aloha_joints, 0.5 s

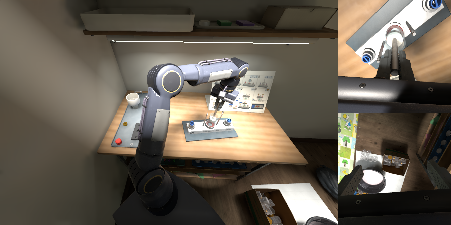R joints -20 -8 -25 102 -24 85 26, 326 -345 242, 0 0 -100, 47 88 0, 110. L joints -9 33 10 69 -25 85 25, 535 158 209, 0 0 -100, -6 100 0, 11. Torso joints 454. Base. Head 43 47. Camera 31 54 647, 50 46 -73, 68 -73 0
[-0.157, 0.581, 0.173, 1.204, -0.430, 1.483, 0.435, 0.10, -0.355, -0.145, -0.429, 1.772, -0.413, 1.485, 0.454, 1.00, 0.454, 0.000, 0.000, 0.000, 0.750, 0.824]

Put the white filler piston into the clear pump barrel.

[-0.132, 0.599, 0.161, 1.296, -0.437, 1.369, 0.448, 0.08, -0.355, -0.145, -0.429, 1.772, -0.413, 1.485, 0.454, 1.00, 0.454, 0.000, 0.000, 0.000, 0.749, 0.824]
